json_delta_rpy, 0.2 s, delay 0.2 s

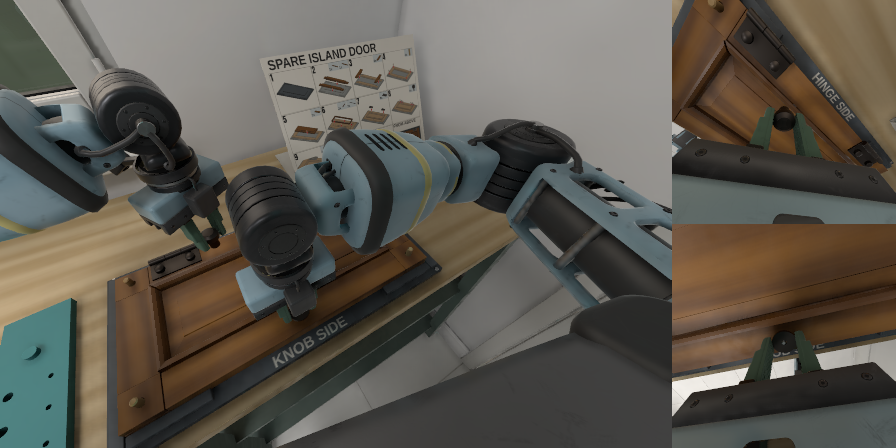R 378 -15 58, 0 -1 -100, 24 -97 1, 31. L 522 100 106, 0 0 -100, 72 -70 0, 28. Base. Head -17 49. Camera 206 -23 437, 63 -20 -75, -30 -96 0

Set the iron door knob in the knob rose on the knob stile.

{"right": {"position": {"x": 0.0, "y": 0.0, "z": -4.7}, "grip": 0.20}, "left": {"grip": 0.01}}
